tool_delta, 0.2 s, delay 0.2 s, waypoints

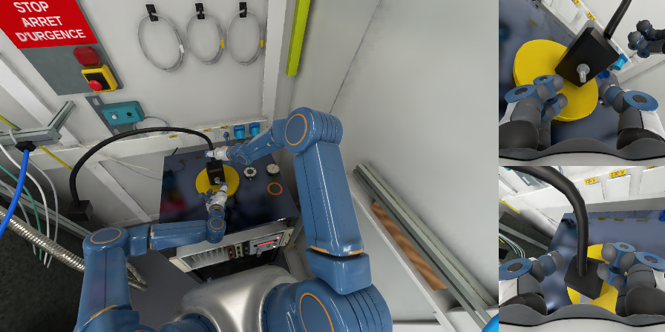R -151 586 590, -66 54 52, 75 44 49, 42, tips 0 -33 108, 15 32 109, -15 32 109. L -148 694 462, -12 25 96, 68 -68 26, 42, tips 0 33 116, 15 -32 117, -15 -32 117. Camera 786, 0 75 66, 100 0 0

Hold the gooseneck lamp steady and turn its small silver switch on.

R500501533500500500485t500508500i500492500m500492500 L500500530500499500485t500492500i500508500m500508500
